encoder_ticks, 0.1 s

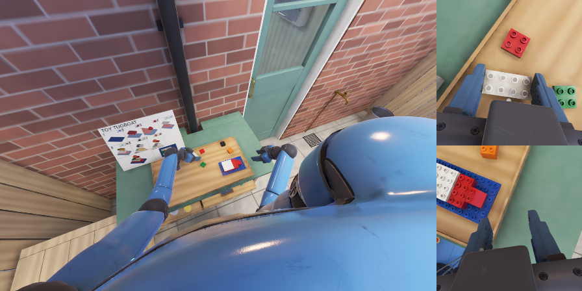R joints 48 -4 105 34 -92 -75, 409 -396 124, 50 28 -82, 50 -86 0, 50. L joints -18 24 52 33 -54 -62, 594 -56 42, 25 -55 -80, -91 -42 0, 63. Torso joints 845. Base. Camera 96 -26 897, 50 -20 -84, -37 -93 0
2596,1997,3245,2435,1001,1200,50,1842,2323,2640,2423,1431,1346,63,845,0,0,2048

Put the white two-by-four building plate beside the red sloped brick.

2596,1997,3244,2435,1001,1200,50,1842,2324,2639,2422,1430,1347,53,845,0,0,2048
